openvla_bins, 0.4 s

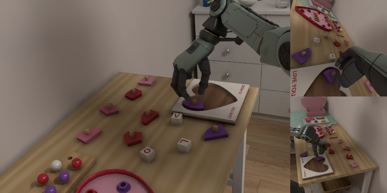R 152 -14 962, 13 85 50, -94 27 -21, 32, tips 19 31 148, 31 82 150, 8 81 150, -14 48 80. Base. Camera 561, -13 -85 -51

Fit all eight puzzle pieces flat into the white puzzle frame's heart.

129 136 132 128 128 128 52 128 132 128 128 125 128 128 124 128 128 128 128 128 128 128
